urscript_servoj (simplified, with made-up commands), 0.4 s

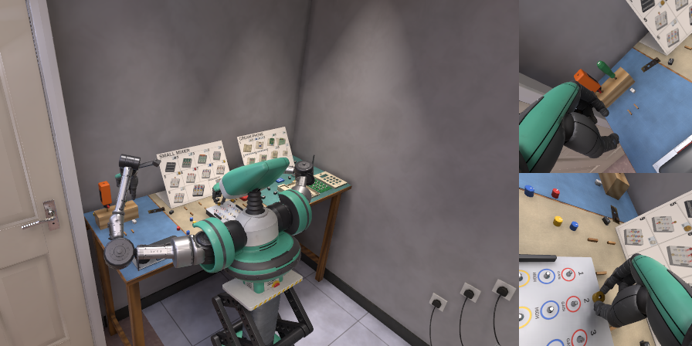R joints 122 58 -115 105 106 -44 -12, 544 -158 51, 1 0 -100, 61 79 1, 5, tips 16 33 124, 16 60 125, 7 45 62, -10 42 56, -22 42 51. L joints 108 75 -54 107 90 -96 22, 472 329 291, 0 0 -100, -99 17 0, 18, tips 15 -24 125, 15 -70 125, 7 -43 74, -10 -40 66, -21 -39 60. Torso joints 191. Base. Camera -785 764 1065, 66 -60 -45, -63 -77 8
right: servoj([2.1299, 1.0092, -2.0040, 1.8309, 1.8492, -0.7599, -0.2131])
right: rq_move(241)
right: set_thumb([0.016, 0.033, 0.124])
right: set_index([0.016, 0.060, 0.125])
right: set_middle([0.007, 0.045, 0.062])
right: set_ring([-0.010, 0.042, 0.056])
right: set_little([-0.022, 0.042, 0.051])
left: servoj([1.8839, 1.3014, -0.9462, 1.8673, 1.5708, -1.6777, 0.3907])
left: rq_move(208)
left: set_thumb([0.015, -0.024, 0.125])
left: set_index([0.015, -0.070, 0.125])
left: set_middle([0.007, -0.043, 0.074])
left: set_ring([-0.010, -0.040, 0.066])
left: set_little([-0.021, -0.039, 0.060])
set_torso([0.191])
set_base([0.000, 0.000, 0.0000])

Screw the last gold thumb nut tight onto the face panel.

right: servoj([2.1766, 0.9859, -2.0089, 2.0403, 1.1878, -0.9486, 0.9900])
right: rq_move(255)
right: set_thumb([0.016, 0.042, 0.121])
right: set_index([0.017, 0.049, 0.121])
right: set_ring([-0.011, 0.043, 0.055])
left: servoj([1.8896, 1.3009, -0.9423, 1.8655, 1.5727, -1.6835, 0.3899])
left: set_middle([0.007, -0.044, 0.074])
left: set_ring([-0.010, -0.041, 0.066])
set_torso([0.189])
